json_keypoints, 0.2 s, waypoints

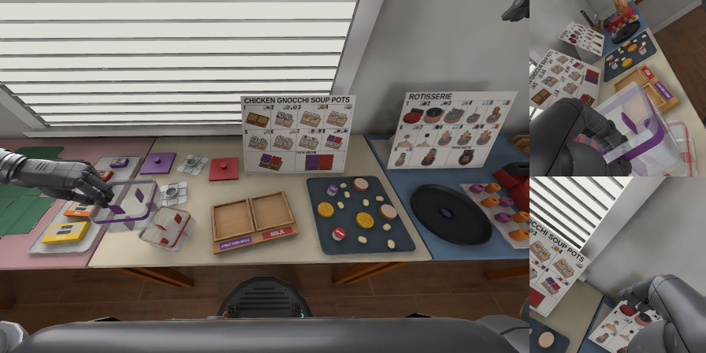R 389 -391 531, 0 0 -100, 100 0 0, 96, tips 15 -12 123, 21 106 124, 4 106 125, -13 107 122, -28 104 102. L 301 391 214, -1 -21 -98, -21 96 -20, 0, tips 16 -41 124, 24 -52 125, 8 -54 125, -10 -41 57, -21 -41 52. Base. Head -1 50. Camera 83 0 587, 62 -1 -79, -1 -100 0
{"right": {"points": [388.7, -390.7, 651.2, 330.6, -391.0, 531.3, 446.6, -390.9, 531.2], "thumb": [14.9, -12.0, 123.1], "index": [21.1, 105.6, 124.2], "middle": [3.9, 106.2, 125.3], "ring": [-12.6, 106.7, 121.6], "little": [-28.2, 104.3, 102.2]}, "left": {"points": [302.8, 415.6, 331.5, 299.2, 400.1, 212.1, 303.4, 381.0, 216.2], "thumb": [15.6, -41.2, 123.6], "index": [24.5, -52.4, 125.4], "middle": [7.6, -53.6, 125.1], "ring": [-10.2, -41.3, 56.7], "little": [-21.5, -40.8, 51.6]}, "base": [0.0, 0.0, 0.000], "head": [-0.010, 0.873]}

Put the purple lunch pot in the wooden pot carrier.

{"right": {"points": [388.5, -390.8, 651.4, 330.4, -390.7, 531.4, 446.4, -390.7, 531.3]}, "left": {"points": [317.3, 318.3, 301.4, 312.8, 302.8, 182.0, 317.3, 283.7, 186.0], "thumb": [19.3, -73.3, 106.7], "index": [19.3, -34.6, 116.4], "middle": [4.3, -36.4, 114.8], "ring": [-10.2, -43.3, 55.7], "little": [-20.7, -40.1, 52.0]}, "base": [0.4, -0.6, 0.000]}
